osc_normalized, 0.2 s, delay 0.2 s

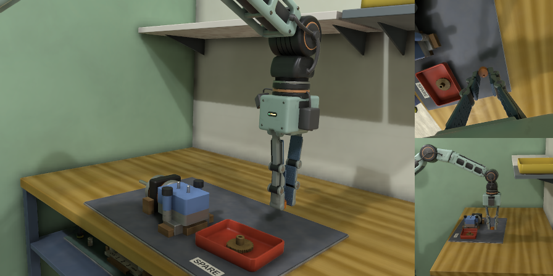R 639 45 64, 0 -1 -100, 100 -2 0, 22. Base. Camera 95 -313 288, 68 71 -19, 72 -69 3

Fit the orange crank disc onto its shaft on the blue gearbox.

[-0.219, 0.153, 0.100, 0.000, 0.000, 0.000, 1.00, 0.000, 0.000, 0.000]
